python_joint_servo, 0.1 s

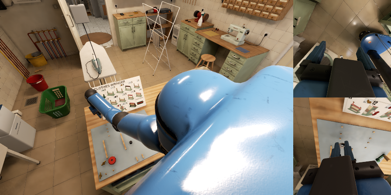R joints 8 42 47 0 -90 2, 661 -303 999, 0 0 -100, -17 -98 0, 16. L joints 62 26 71 0 -97 -62, 321 668 978, 0 0 -100, 0 -100 0, 94. Torso joints 841. Base. Head -55 47. Camera 75 -67 1767, 39 -56 -73, -82 -57 0
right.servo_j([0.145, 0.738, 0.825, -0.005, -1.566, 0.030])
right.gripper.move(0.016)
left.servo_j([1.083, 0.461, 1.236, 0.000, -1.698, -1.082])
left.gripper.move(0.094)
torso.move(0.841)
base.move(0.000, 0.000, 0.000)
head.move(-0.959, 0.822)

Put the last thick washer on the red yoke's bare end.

right.servo_j([0.143, 0.740, 0.822, -0.005, -1.565, 0.032])
right.gripper.move(0.009)
left.servo_j([1.082, 0.464, 1.230, 0.000, -1.695, -1.082])
base.move(-0.022, -0.039, 0.000)
